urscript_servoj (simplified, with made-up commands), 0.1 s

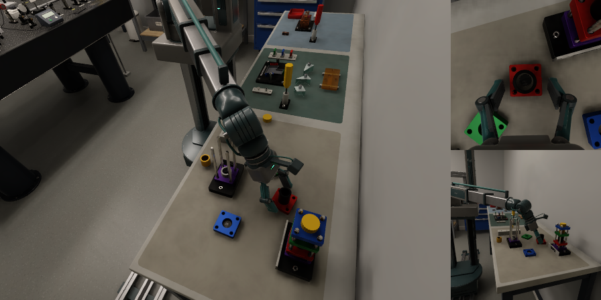R joints -39 87 159 162 19 -64 138, 681 600 22, 11 47 -87, 97 -23 0, 73. Torso joints 653. Camera 1010 624 572, -59 -30 -75, -37 93 -8
servoj([-0.6835, 1.5165, 0.159, 0.162, 0.3323, -1.1232, 2.4016])
rq_move(60)
set_torso([0.653])

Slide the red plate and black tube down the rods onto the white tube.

servoj([-0.6841, 1.5130, 0.159, 0.162, 0.3309, -1.1195, 2.4009])
